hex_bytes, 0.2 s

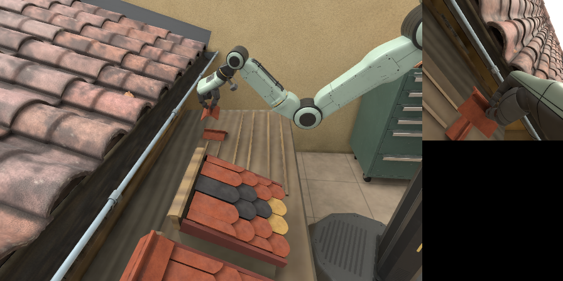R -51 437 941, -1 94 35, -99 -5 10, 0, tips 19 44 149, 22 68 150, 8 54 76, -13 51 68. Base. Camera 1468, -6 55 83, 99 10 0

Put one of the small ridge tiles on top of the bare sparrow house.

9D880469E7FE7F781AFFF800800800800800800800800800800800800800800800
